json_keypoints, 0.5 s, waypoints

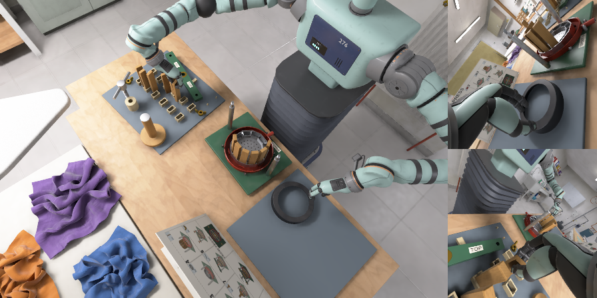R 519 -311 123, -1 0 -100, -33 94 0, 7, tips 13 29 104, 20 49 106, 6 49 105. L 401 324 92, 18 6 -98, -84 53 -12, 26, tips 12 -20 105, 20 -59 105, 5 -58 105. Base. Camera 800 266 952, -28 -28 -92, -77 64 4
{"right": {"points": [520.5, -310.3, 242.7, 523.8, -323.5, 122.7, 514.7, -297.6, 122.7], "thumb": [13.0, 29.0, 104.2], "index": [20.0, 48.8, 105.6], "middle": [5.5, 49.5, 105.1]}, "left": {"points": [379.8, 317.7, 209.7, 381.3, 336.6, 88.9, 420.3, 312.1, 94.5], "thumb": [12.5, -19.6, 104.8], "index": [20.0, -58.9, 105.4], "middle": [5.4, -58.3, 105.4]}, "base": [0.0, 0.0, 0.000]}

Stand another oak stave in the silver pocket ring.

{"right": {"points": [518.7, -292.9, 299.1, 520.8, -302.6, 179.1, 514.2, -283.8, 179.1], "thumb": [13.7, 38.9, 100.4], "index": [18.6, 42.7, 103.6], "middle": [5.2, 44.5, 103.1]}, "left": {"points": [379.7, 318.4, 209.5, 381.2, 337.4, 88.7, 420.3, 312.7, 94.3], "thumb": [12.6, -19.6, 104.9], "index": [19.9, -58.8, 105.5]}, "base": [-0.1, -0.2, 0.000]}
